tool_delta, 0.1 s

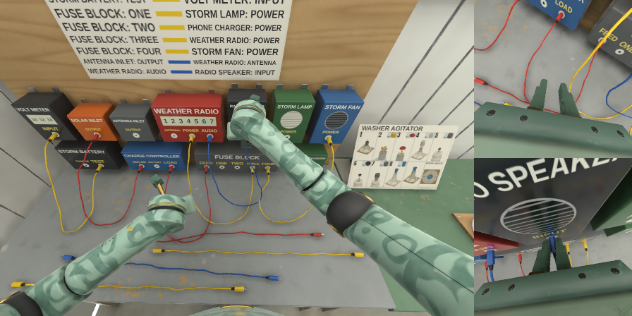R 30 428 485, 2 80 60, 100 -1 -2, 11. L -189 540 293, -20 81 55, 94 0 34, 23. Base. Head 0 47. Camera 1476, 0 74 68, 100 0 0

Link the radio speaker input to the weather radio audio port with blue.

R500500499500500500512 L500500500
